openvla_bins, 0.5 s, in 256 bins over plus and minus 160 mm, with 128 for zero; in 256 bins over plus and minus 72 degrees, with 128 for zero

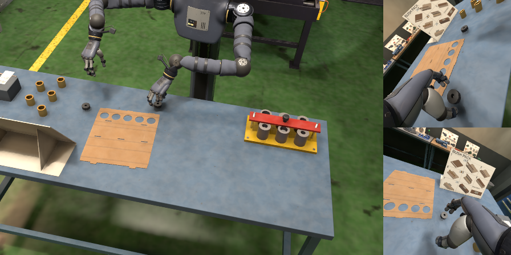R -448 -279 1876, 16 76 63, -50 61 -61, 67, tips 15 5 124, 24 86 125, 6 87 125, -10 40 66, -21 39 60. L -169 -138 1955, -5 69 72, 74 -46 49, 62, tips 15 -9 124, 24 -85 125, 6 -85 125, -10 -40 66, -22 -39 60. Base. Camera 1371, 5 -69 -72

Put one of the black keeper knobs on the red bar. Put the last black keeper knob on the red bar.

80 202 129 137 121 142 138 128 133 128 128 125 128 128 126 128 128 128 128 128 128 128 128 128 128 128 128 128 165 128 128 128 128 128 128 128 128 128 128 128 128 128 128 128 128 128 128
